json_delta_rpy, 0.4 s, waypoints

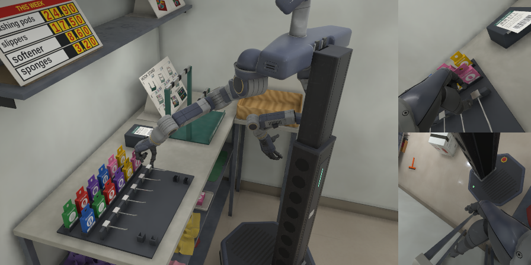R 147 -229 -22, -10 -90 -43, -49 42 -76, 96, tips 15 -12 123, 21 106 124, 4 106 125, -13 107 122, -28 104 102. L 431 438 90, 0 0 -100, -90 -43 0, 17, tips 15 -24 124, 15 -69 125, 7 -44 74, -10 -40 66, -21 -39 60. Base. Camera -536 1167 944, 58 -64 -51, -74 -68 1

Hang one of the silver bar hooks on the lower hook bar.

{"right": {"position": {"x": 0.0, "y": 0.1, "z": 0.0}}, "left": {"position": {"x": -1.1, "y": -1.5, "z": -36.6}, "rotation": {"roll": 0.0, "pitch": 0.1, "yaw": 0.5}, "grip": 0.17, "thumb": {"thumb_x": -0.1, "thumb_y": -0.1, "thumb_z": 0.1}, "index": {"index_x": -0.2, "index_y": -0.3, "index_z": 0.0}, "middle": {"middle_x": 0.0, "middle_y": 0.0, "middle_z": 0.1}, "ring": {"ring_x": 0.1, "ring_y": 0.7, "ring_z": -0.5}, "little": {"little_x": 0.0, "little_y": 0.0, "little_z": -0.4}}, "base": {"forward": -0.2, "left": 0.1, "turn_left": 0.0}}
